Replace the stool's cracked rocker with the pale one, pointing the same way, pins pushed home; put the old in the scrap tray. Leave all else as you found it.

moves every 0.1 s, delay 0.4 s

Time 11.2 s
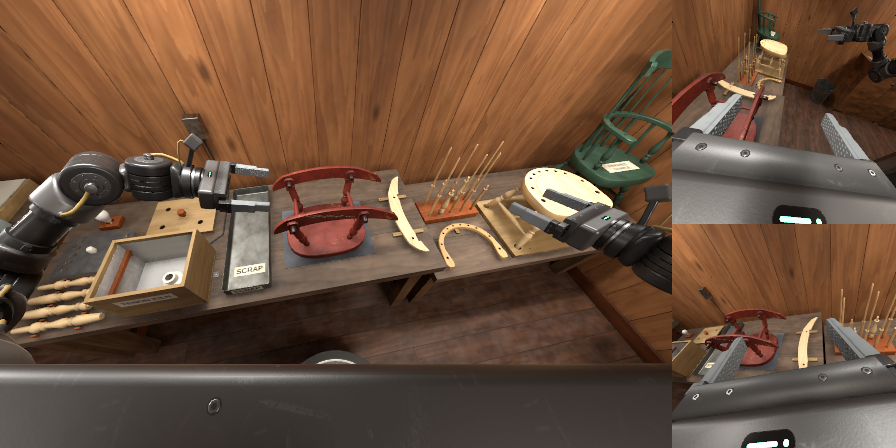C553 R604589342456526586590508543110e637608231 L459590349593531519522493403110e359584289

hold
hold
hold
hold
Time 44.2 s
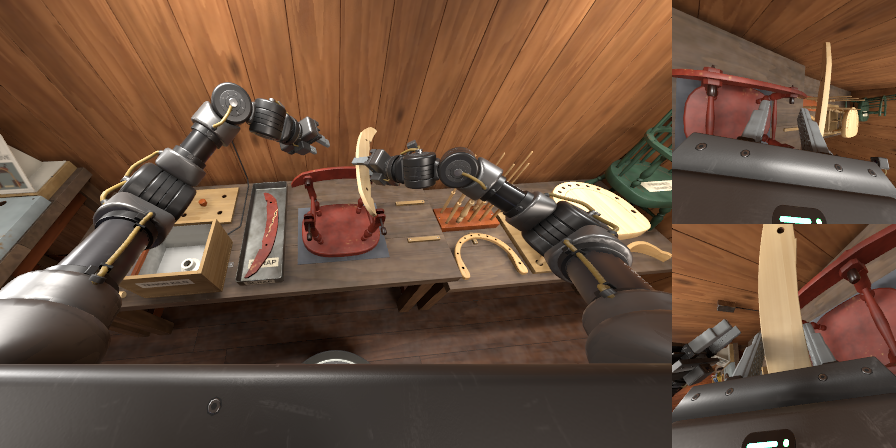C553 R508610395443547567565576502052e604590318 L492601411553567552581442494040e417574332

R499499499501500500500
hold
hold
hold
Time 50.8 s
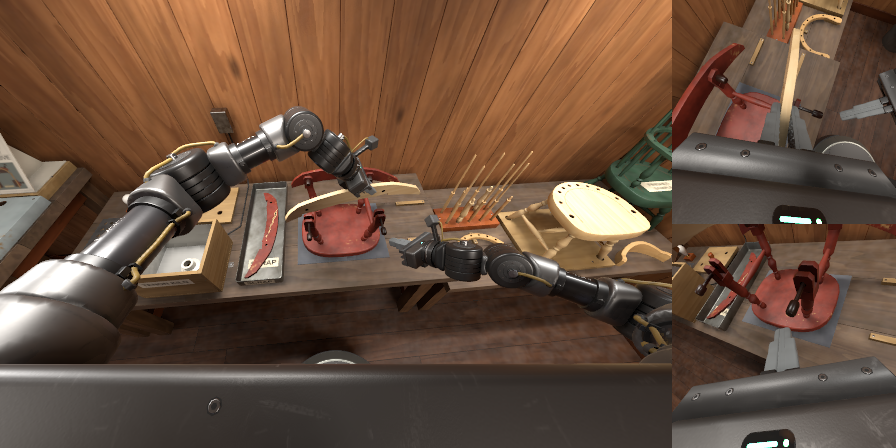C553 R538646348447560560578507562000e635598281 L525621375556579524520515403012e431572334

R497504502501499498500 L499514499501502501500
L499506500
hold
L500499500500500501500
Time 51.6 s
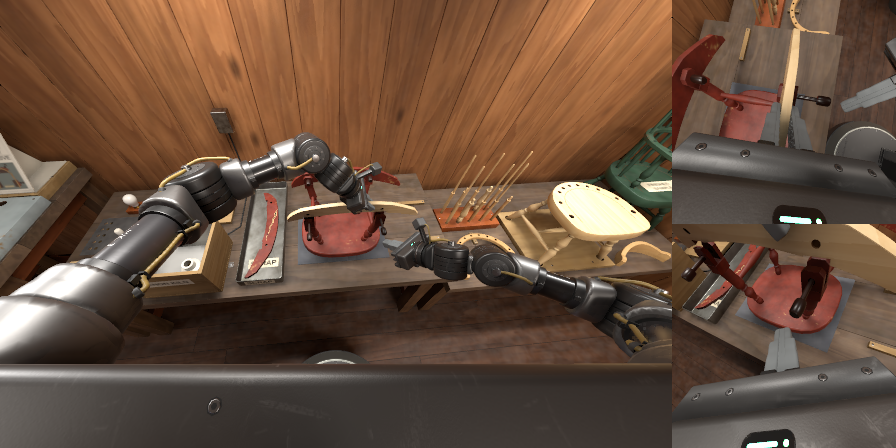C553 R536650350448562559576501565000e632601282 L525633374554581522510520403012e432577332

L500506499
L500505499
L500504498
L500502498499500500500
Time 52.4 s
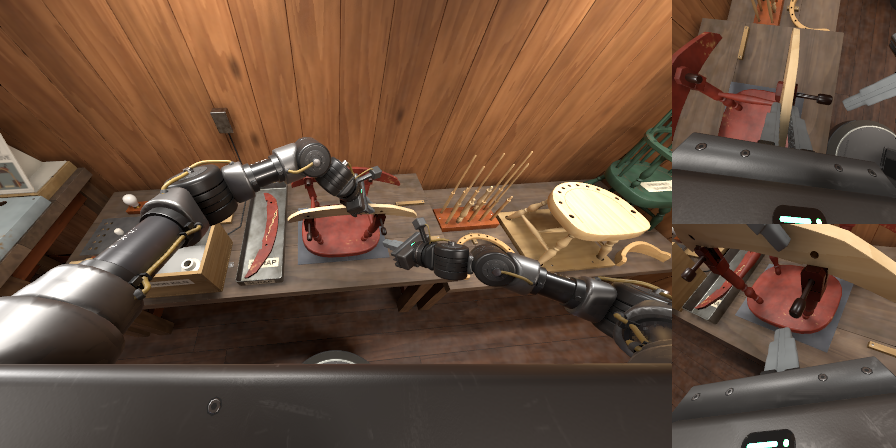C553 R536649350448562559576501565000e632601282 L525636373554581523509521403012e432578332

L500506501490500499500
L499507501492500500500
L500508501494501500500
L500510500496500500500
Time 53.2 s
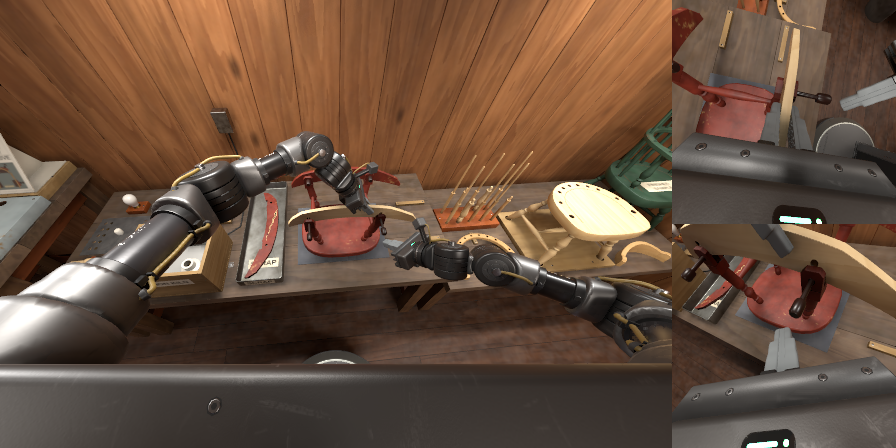C553 R536649350448562559576501565000e632601282 L525641375556583506510501400012e440577332

hold
hold
hold
R500500501
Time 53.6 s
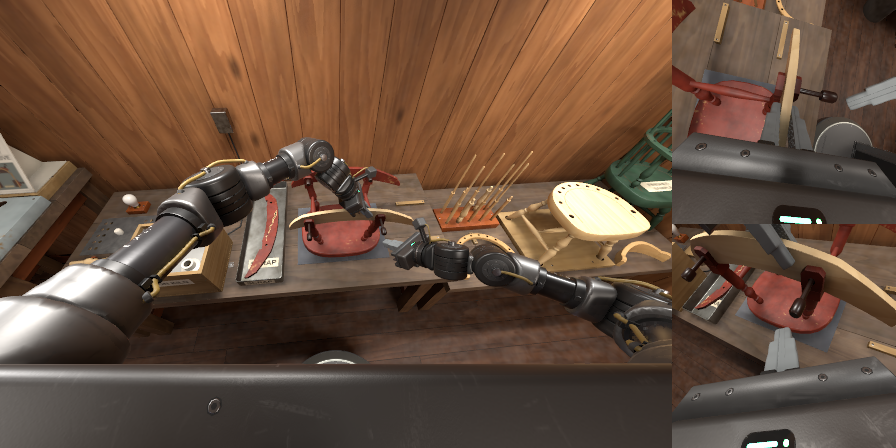C553 R536649350448562559576501565000e632601282 L525644375556583506510500400012e441578332

R500500504
R499500508501500500500
R499500511 L499501499
R499500512 L499501498
R498499511 L500501497
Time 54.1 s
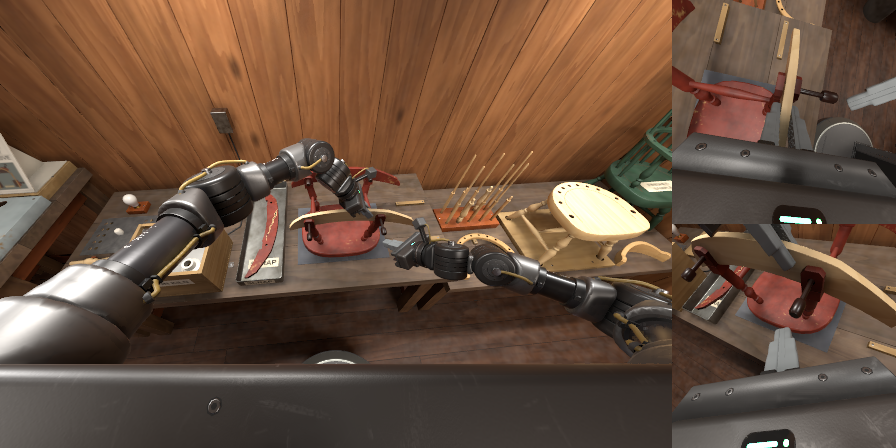C553 R536649351448562560576500565000e632601283 L525644375556583506510500400012e441578332

R498499510500500499500 L500501496
R499498513
R499498515
R499499514
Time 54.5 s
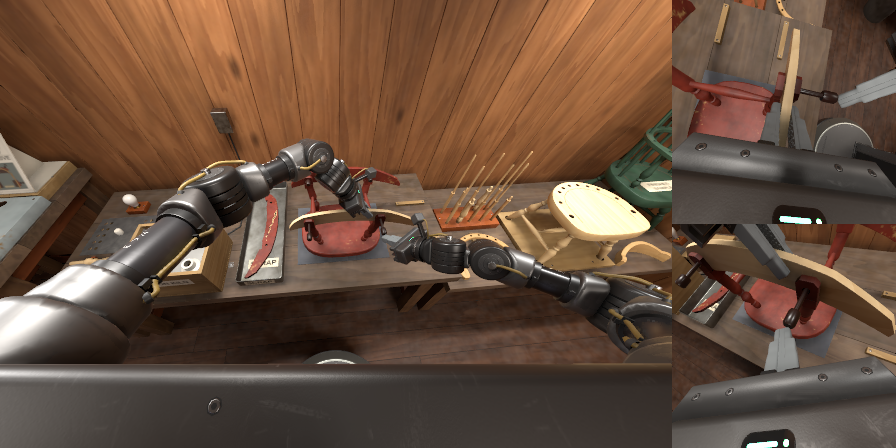C553 R535650354448562559576500566000e630601285 L525644375556583506510501400012e440579332

R499499514
R499499514
R499499515
R499499514
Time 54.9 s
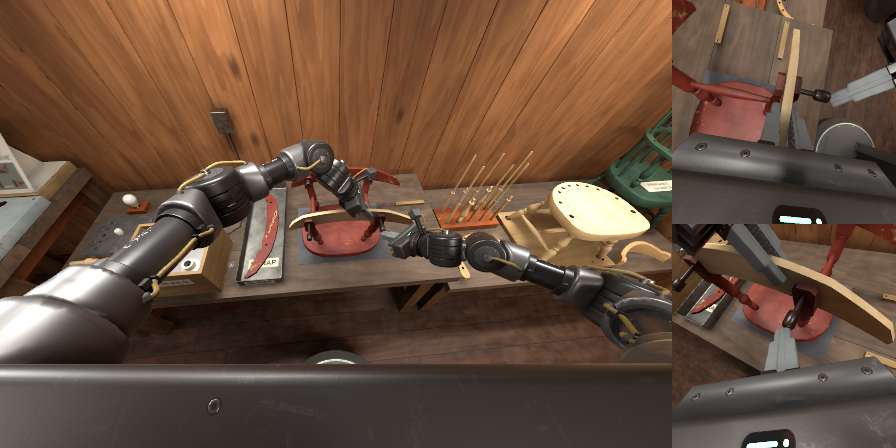C553 R535650358449562559575500566000e628601288 L525644375556583507510501401012e440579332

R499499513
R498498511
hold
hold
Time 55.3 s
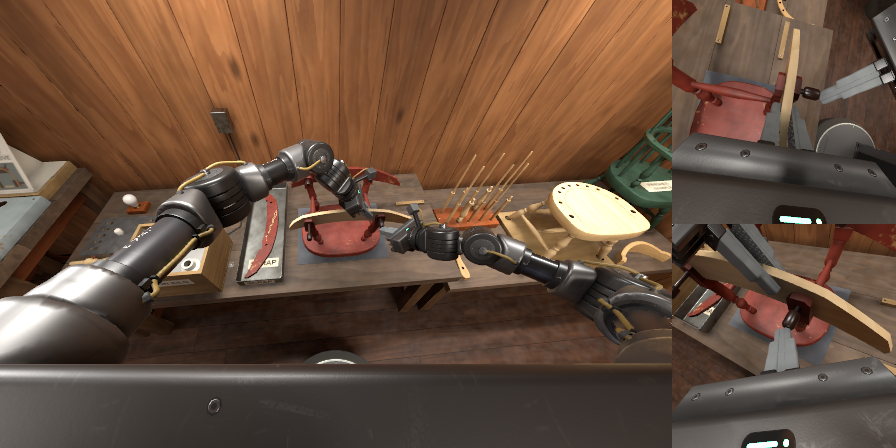C553 R535650363449562559575500566000e627601290 L525644375556583507510502401012e439579332

R500499505
R500499502 L500501496
R501500497 L500501498
R501500493 L500501499
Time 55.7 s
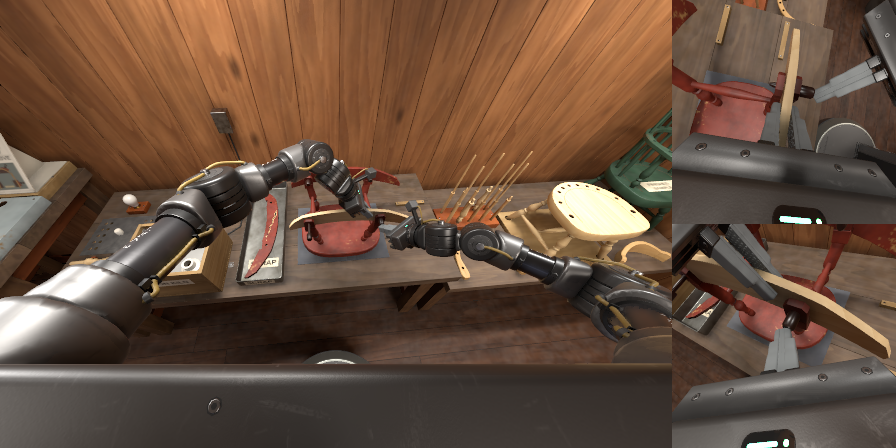C553 R534650364449562559575500566000e626601292 L525644375556583507510502401012e439579332

R501500493
R500500495
hold
hold
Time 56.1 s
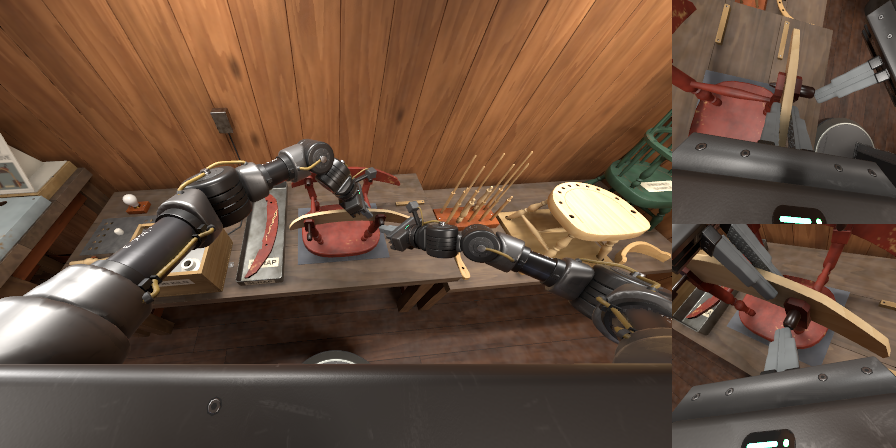C553 R535649362449562560576499565000e627601290 L525644375556583506510501400012e440579332

hold
hold
hold
R501501500
hold
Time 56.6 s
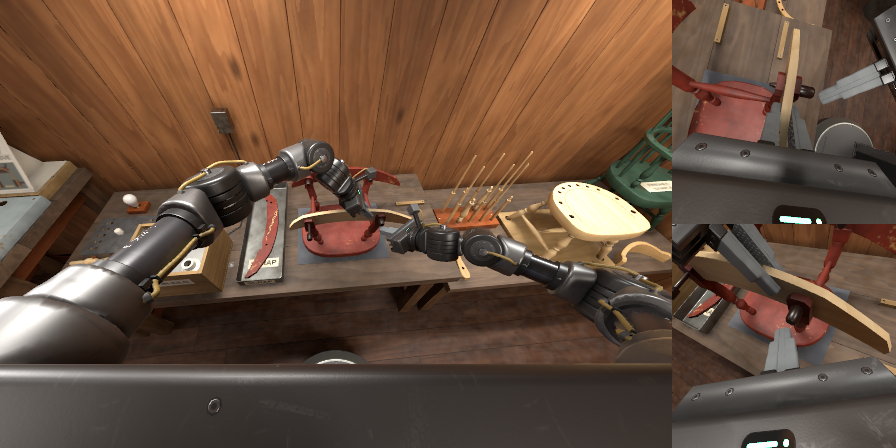C553 R535649362449562560576499565000e627601289 L525644375556583506510501401012e440578332

hold
hold
L500501500500501501524
hold
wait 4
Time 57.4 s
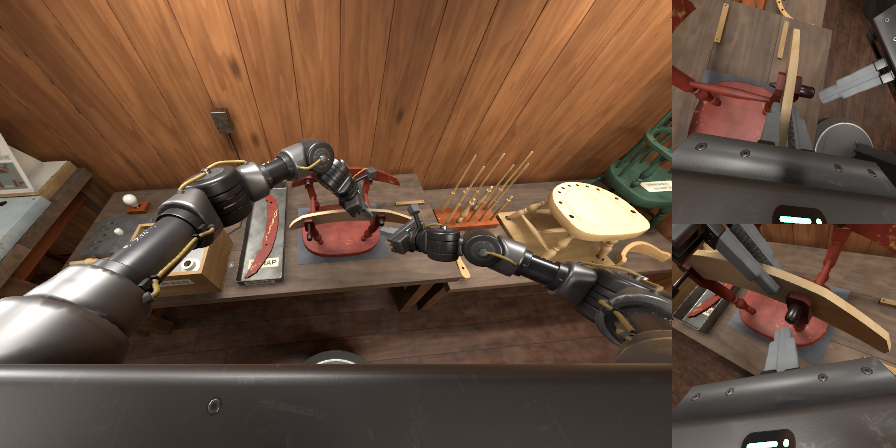C553 R535650362449562560576499565000e628601289 L525645375556583506509501400017e441578332

R501498498 L498497499
R503496496 L496494499
R506492492500499500540 L493487500
R508487488 L490479499
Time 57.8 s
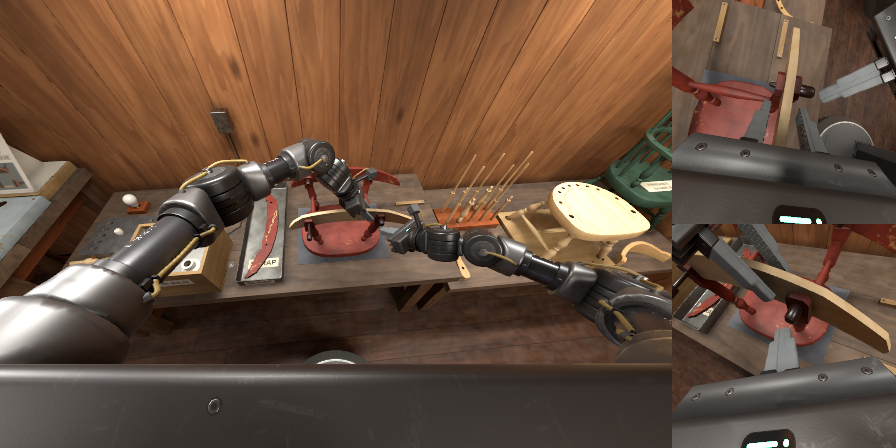C553 R535650362449562560576499565000e627601289 L525645375555583506509501400036e441578332

R505483488500497500500 L485474497500499499500
R497482492499492499500 L482474494500497499500
R487482498499487497500 L479479490501493498500
R479483504498484496500 L479486486502489496500
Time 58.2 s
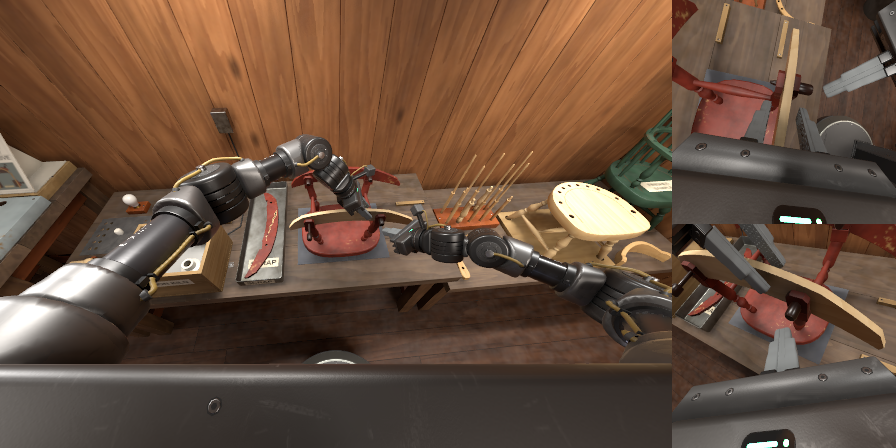C553 R538646358448562560575499566006e631598287 L523640374555583506509501400036e437576333

R474484507498482496500 L478494482502485495500
R472484508498481496500 L477497479502483495500
R472487508498481496500 L477500477503482495464
R471490510498481496500 L477502477503482494500
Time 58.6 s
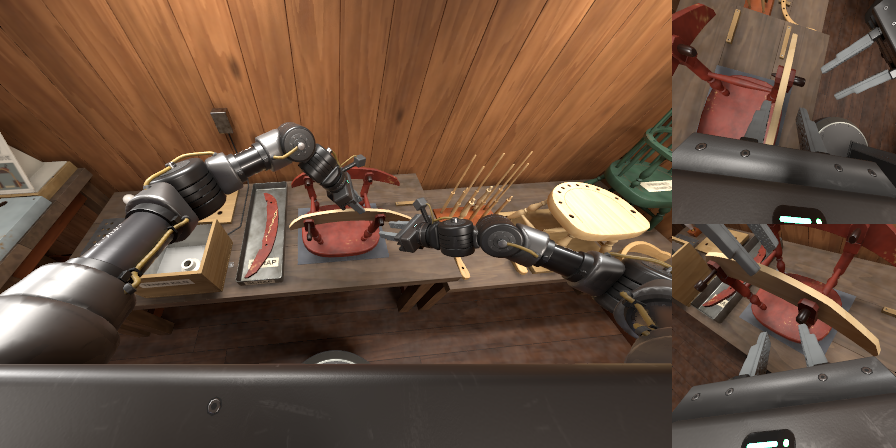C553 R532638358440565547561498579040e630592294 L513630370557581515522503402036e422577332

R470493512498481496500 L476506478503482494500
R470496514498481496500 L474511480503482495500
R470499515498481495500 L473516481503482495500e473531471
R469500516498481496500 L472520481503482494500
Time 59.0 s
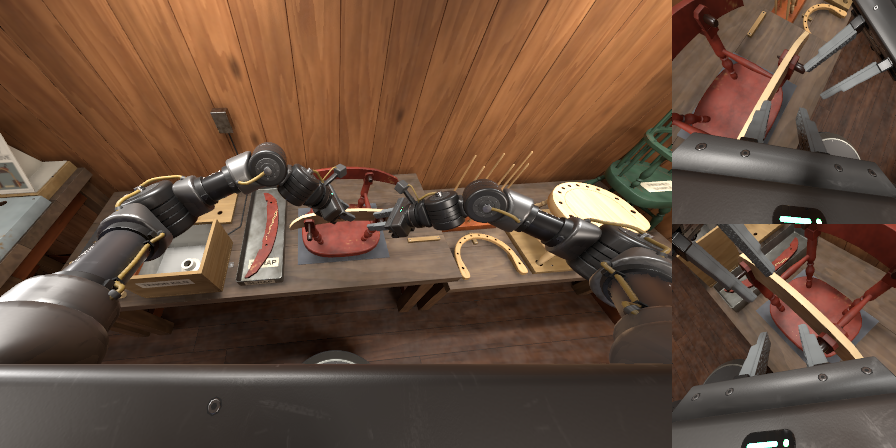C553 R520633362434569528536497593040e621587308 L503630360557575534547504412015e406587325

R470500515498482496500 L472523481504482494500
R472500514499483496500 L471525482504482495500
R477499512499486497500 L471524483503483495500
R485499508500491498500 L473523484503484495500
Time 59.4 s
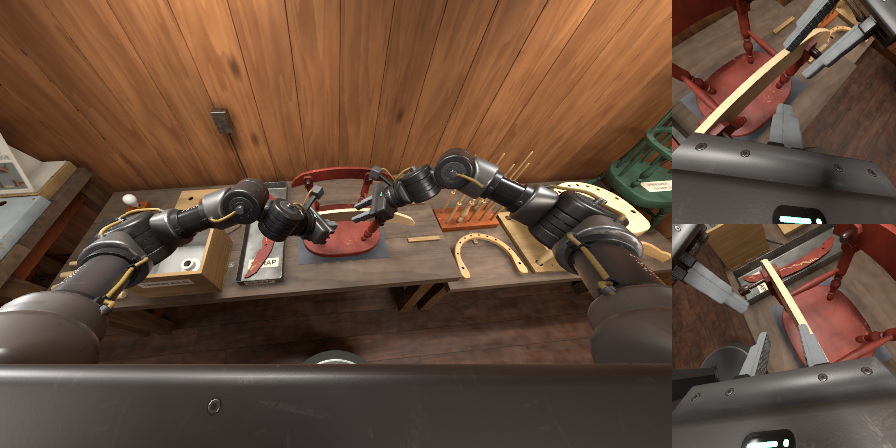C553 R507633368433574507509499600040e604581323 L492637352551569552569503428000e394599312

R493500504500496499500 L479518488503488497500e493535442
L487511493502492499500e501526457
L494504498502496499500e503514477
R501500501 Le502506491
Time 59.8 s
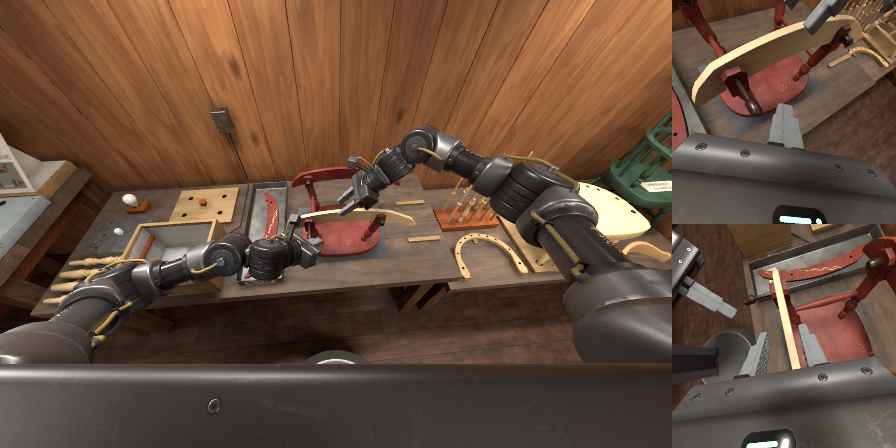C553 R499632372436576495492500600040e587573332 L482646345543564564583500445000e385615288

hold
L500500501500500500500
hold
L501499500
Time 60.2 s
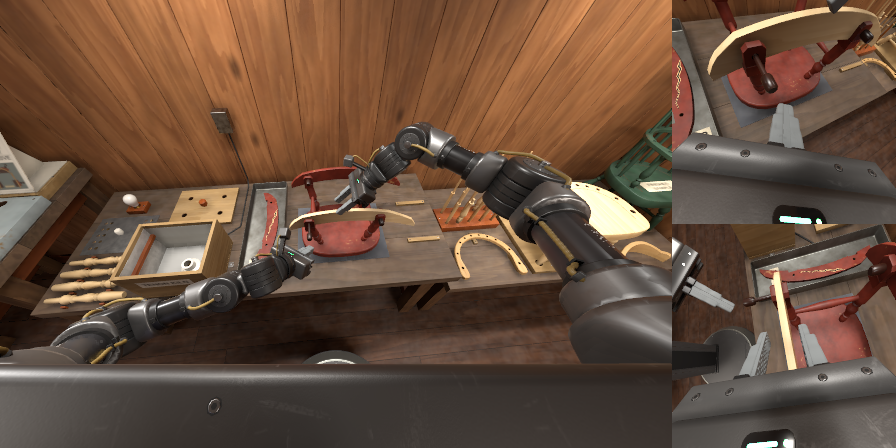C553 R498633372436576494491500600040e585573332 L478649343539562568587500451000e384622277

hold
R499501500 L501500501
R497504500 L500500503
R493508499 L500500505
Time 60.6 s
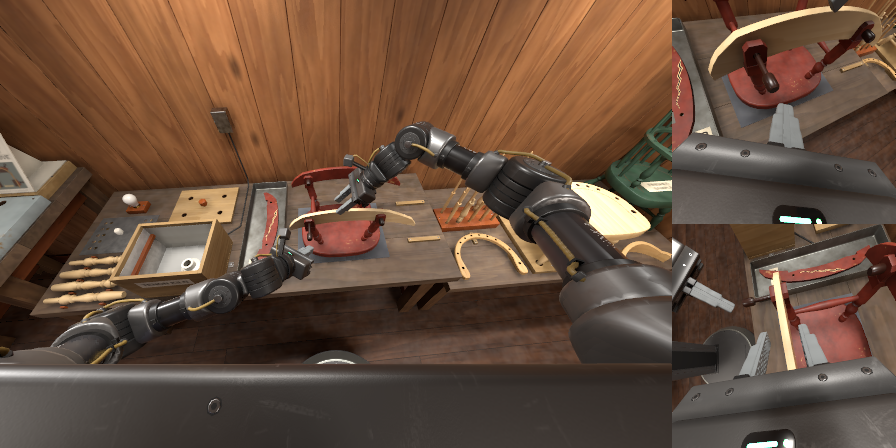C553 R498632372436576494491500600040e585573333 L478649343539562568587500451000e385622277

R489513499500499499500 L500500507
R485517498 L500500508
R482520498 L500499507501500500500
R484519498 L500499504
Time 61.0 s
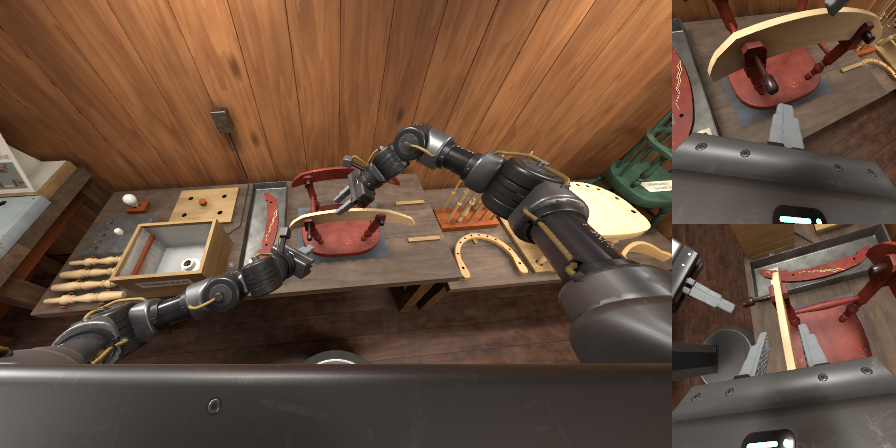C553 R497634372436576494491500600040e584574333 L478649345539562568587500451000e385621278

R488513499 L500500501
R493507500
hold
R500501499
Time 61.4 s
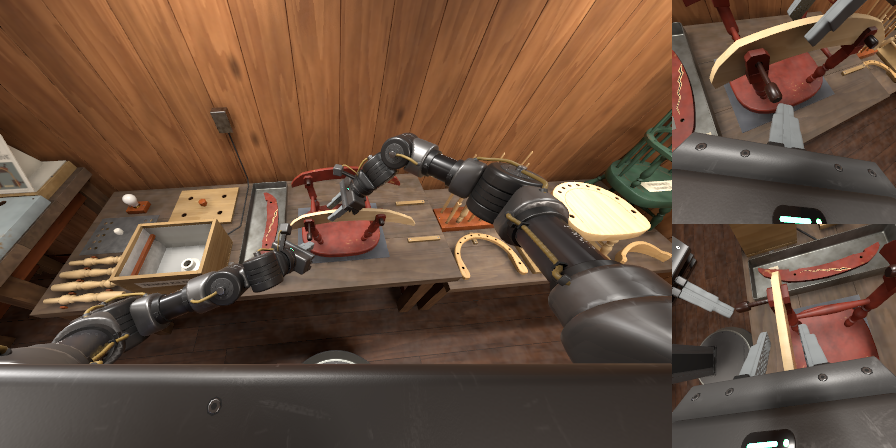C553 R490642371437577493490501599040e577577333 L478649347539561569587500451000e385621279

R501500499500500500460
hold
R500500500
hold
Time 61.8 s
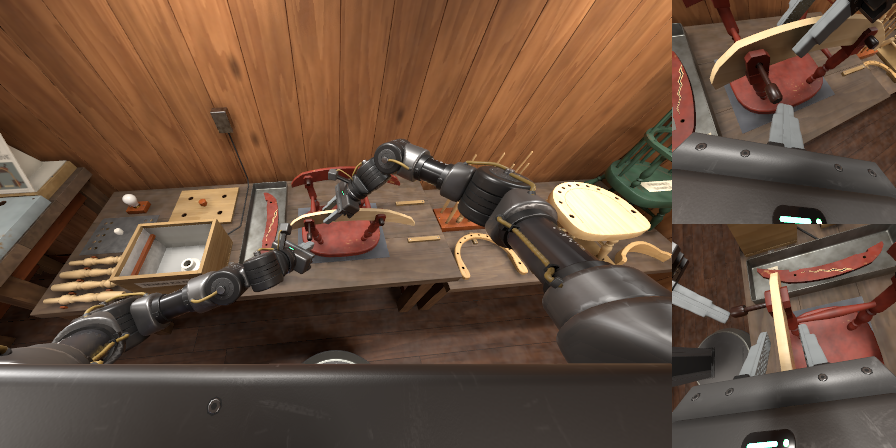C553 R488644371437577493490500599040e575578333 L478649347539561569587500451000e385621280

hold
hold
hold
L500500503
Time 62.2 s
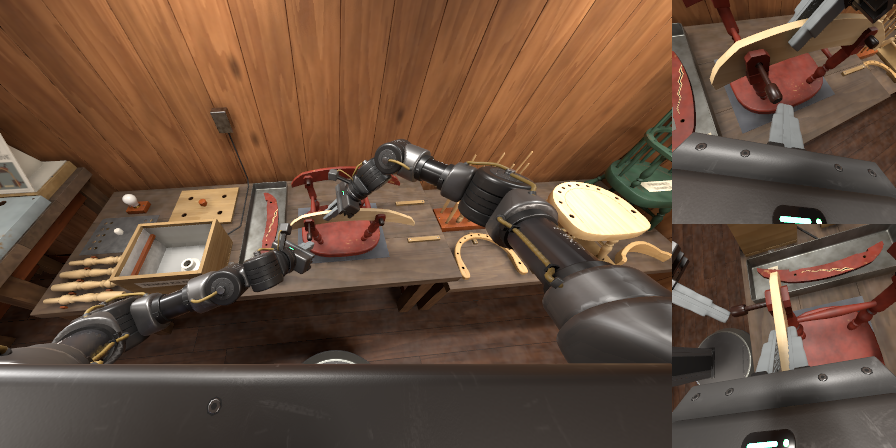C553 R488644371436577493490500599012e575578333 L478649347539561569587500451000e385621280

R500500499 L499499507
R500500498 L499499509
R500500497 L498498511
R500500497500500500500 L499498513
L499499514
L499499514
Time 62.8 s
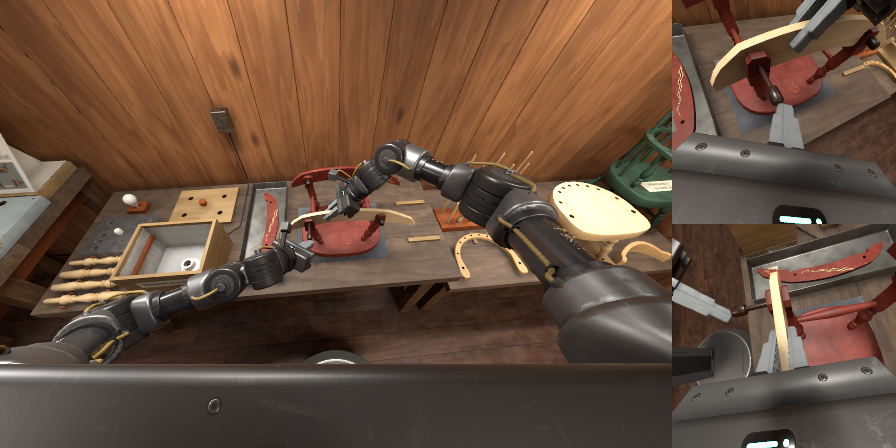C553 R488644371436577494490500599012e575579333 L478649349539562569587500451000e385620281

L498498514
R500500496 L498498514
L498499513
L499499513
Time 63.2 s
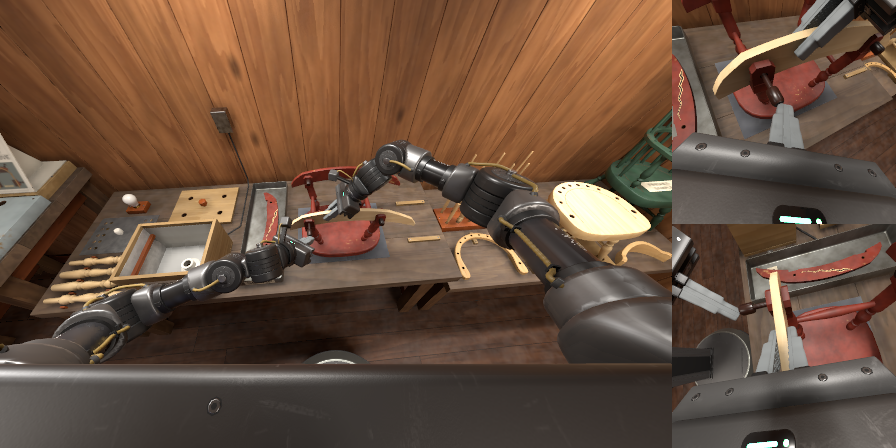C553 R488644371436577495490499600012e576579332 L477649353539562568587500451000e385618284

L499499512
L499499509
hold
L499499507
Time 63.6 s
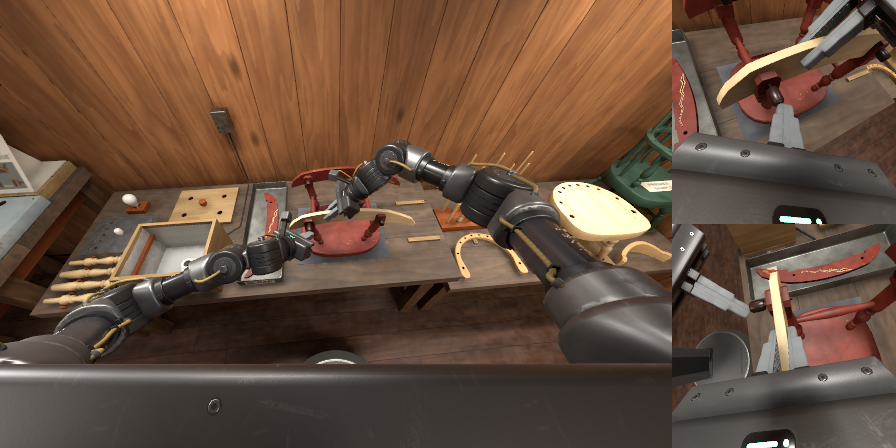C553 R488644371436577495490499600012e576579332 L477649357539562568587500451000e386617286

L499499506
R500500498 L499499501
R500500499 L499499496
L500500494
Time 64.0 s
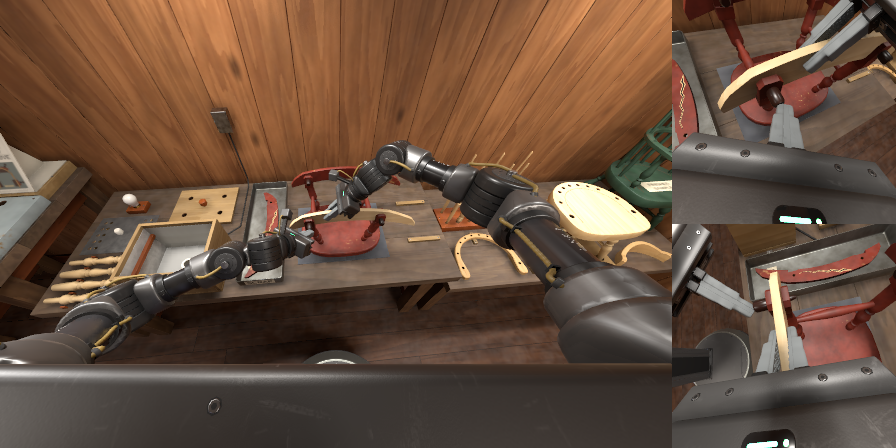C553 R488644371436577495490499600012e576579332 L477649359539562568587500450000e386617287

R500500500 L500500493
L501500496
hold
hold
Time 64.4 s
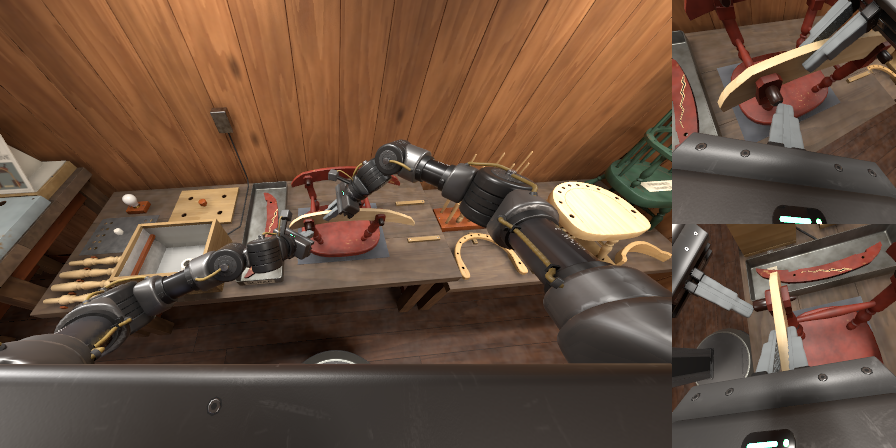C553 R488644371436577494490500600012e576579332 L477649357539561569587500451000e386617286

hold
R500500500500500500524
hold
hold
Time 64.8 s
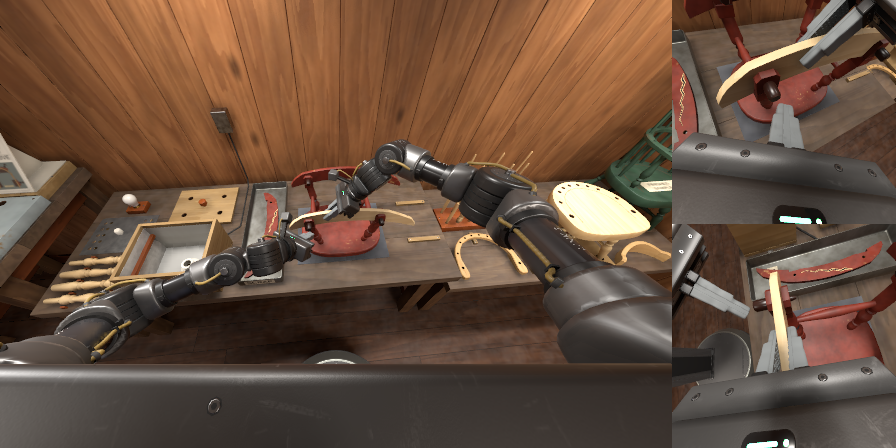C553 R488644371436577494490500600012e575579333 L477649356539561569587500451000e386618285

hold
hold
hold
R501498500 L500499496500500500540
R503494500 L500496490500500500540
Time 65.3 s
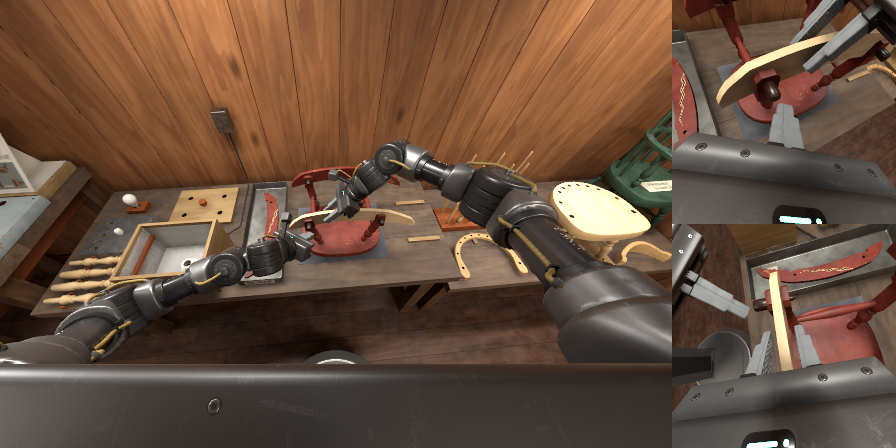C553 R488644371436577494490500600036e575579333 L477649356539561569587500451000e386618285

R508488501 L494491487501500501540
R513480501 L481485490502499502540
R519473501501499500540 L467479495504499503540
R523468499503498500540 L457475501506499504540
R529467496506497501540 L452475504506499505532
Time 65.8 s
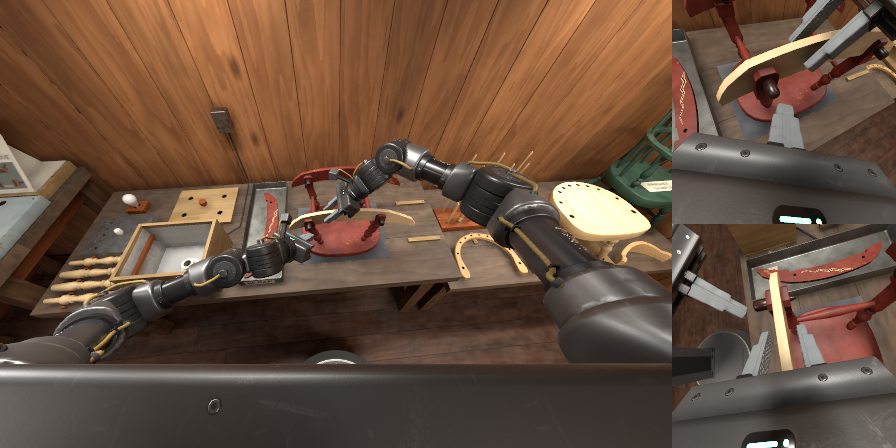C553 R490642371436577494490500600036e577577333 L476647353538561569587501451019e384618284

R535465493510495501539 L452475506506498505500
R537467490512493501500 L463480504505498504500
R535471490512493501500 L477486502504499502500
R526478492510494501500 L488493501502500501500
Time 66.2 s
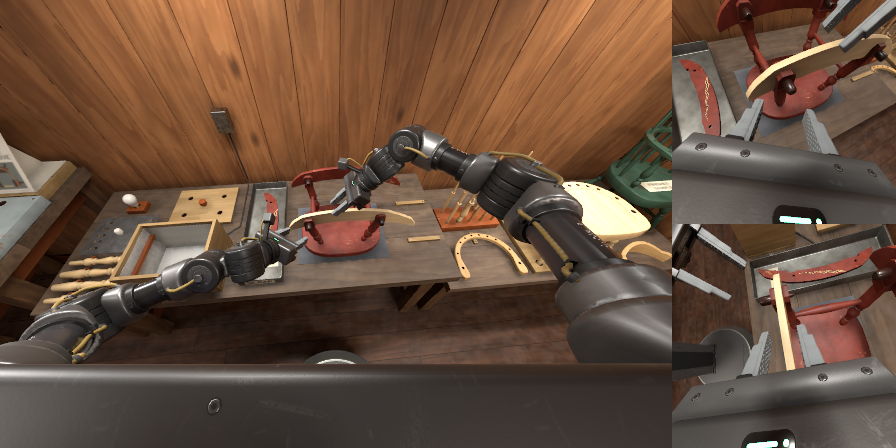C553 R498631371437577495488497599048e589571332 L462639352534559573588508453070e370608280

R515488496 L495498501
R506495499502498500500
hold
hold
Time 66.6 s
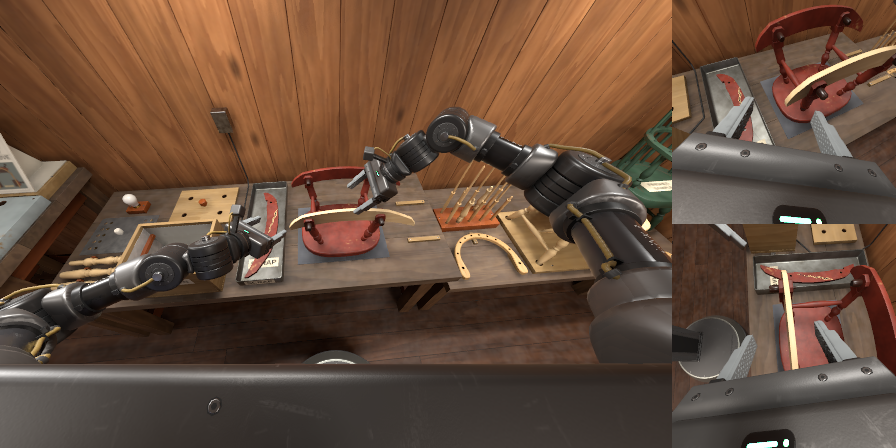C553 R512618368435576503480479596080e606566327 L448632353530555578588515455080e362601276

hold
hold
L500500500
hold
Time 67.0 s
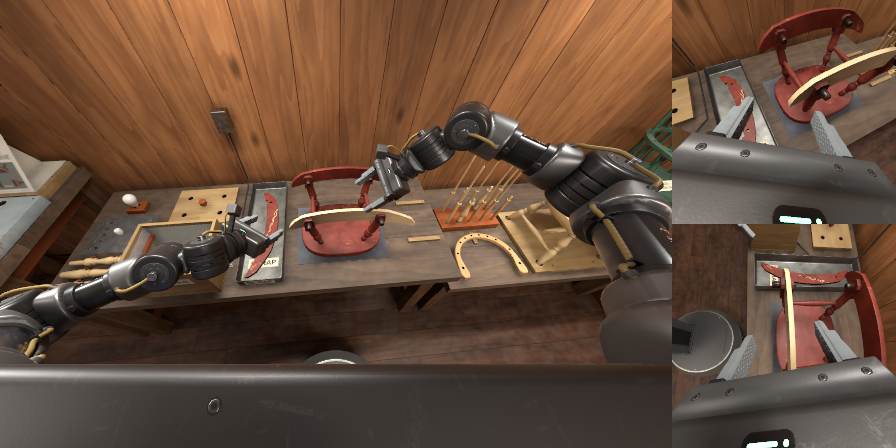C553 R515615367435576504477476594080e608565325 L448631353530555578588515455080e362601276

L500500501
hold
hold
hold
hold
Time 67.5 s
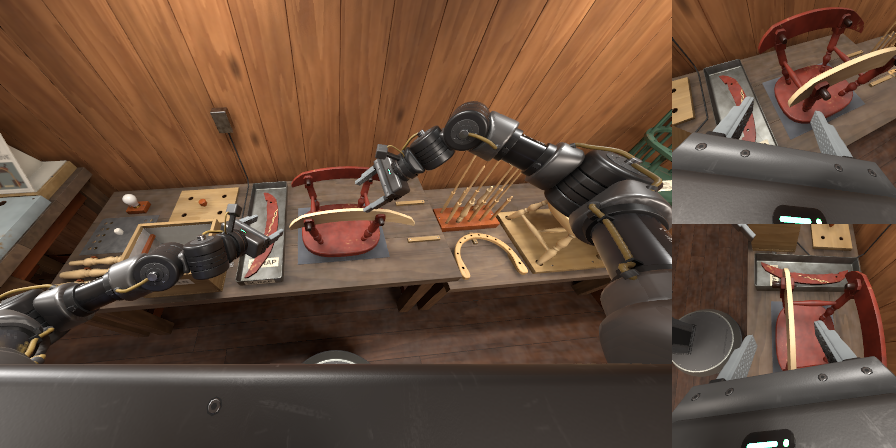C553 R515615367435576504477476594080e608565326 L448631353530555578588515455080e362601276

hold
hold
hold
hold
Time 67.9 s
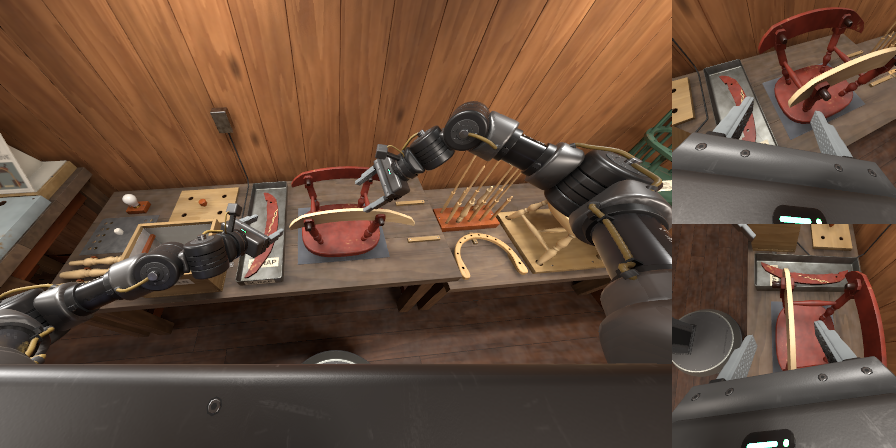C553 R515615367435576504477476594080e608565326 L448631354530555578588515455080e362601276

hold
hold
hold
hold
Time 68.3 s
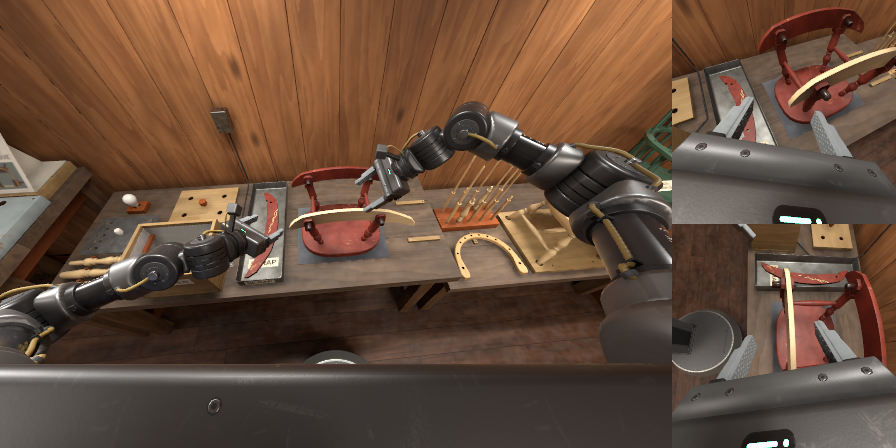C553 R515615367435576504477476594080e608565326 L448631354530555578588515455080e362601276

done
